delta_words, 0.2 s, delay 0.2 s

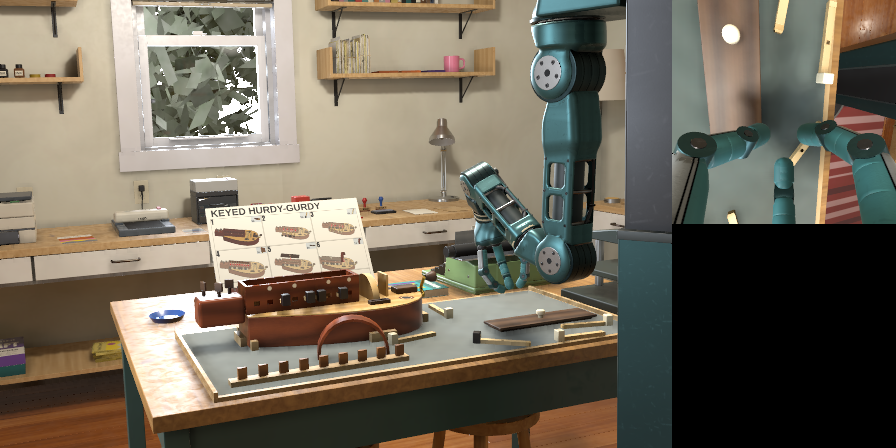R 367 383 1649, 26 95 -19, -15 -16 -98, 29, tips 0 -23 152, 19 11 152, -20 12 152. Base. Camera 503, 0 14 99, 100 3 0

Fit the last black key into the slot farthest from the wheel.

R right 8 away 3 tipaway 0 close 1t500500500i500500500m500500500 B499499622
